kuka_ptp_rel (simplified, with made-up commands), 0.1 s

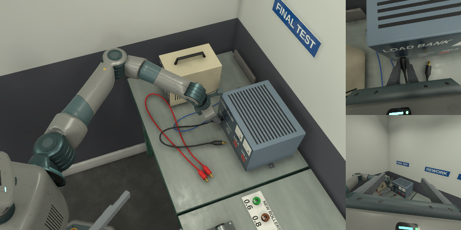R joints 86 21 -19 129 -103 79 40, 466 8 582, 40 91 -7, 91 -41 -7, 128. L joints 97 83 -103 100 -112 66 53, 589 656 56, 39 23 -89, 50 -87 0, 19. Torso joints 609. Base. Camera 559 -203 1250, -11 57 -81, 98 18 -1

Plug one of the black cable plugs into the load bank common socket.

L: PTP_REL {A1 0.16, A2 0.21, A3 0.17, A4 0.17, A5 0.22, A6 0.20, A7 0.05}
L: GRIP(34.1)
